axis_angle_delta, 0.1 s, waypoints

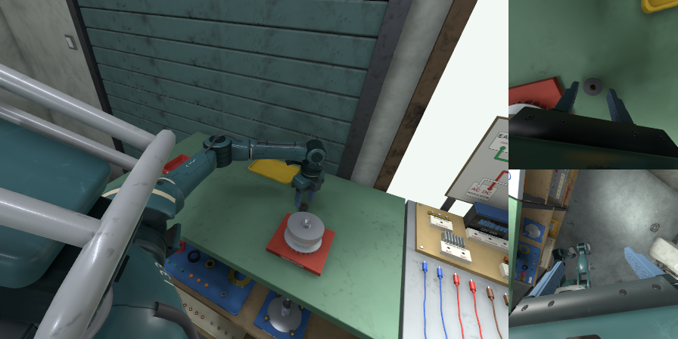R 384 -317 322, 0 0 -100, 0 -100 0, 110. L 520 447 38, 0 1 -100, 91 41 0, 52. Base. Camera 202 -155 633, 17 80 -58, 98 -18 4

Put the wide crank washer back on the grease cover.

right position: 0.0 0.0 0.1
left position: 0.0 0.0 -1.0; rotation: -0.56 -0.11 -0.82 0.2
base: 0.0 -0.1 0.1
